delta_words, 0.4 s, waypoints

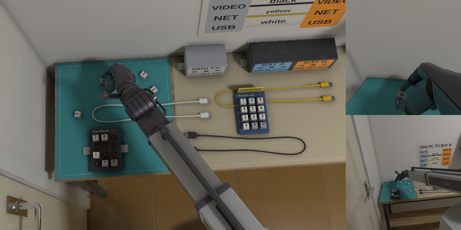R -199 1288 480, -63 77 8, 12 0 99, 0, tips 16 35 122, 16 63 122, 7 33 74, -8 30 68, -17 31 60. Base. Camera 1340, 1 96 28, 100 -1 0

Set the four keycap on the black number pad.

R left 3 up 10 near 31 ccw 18t501511496i502489497m500500496r499500495l501500498
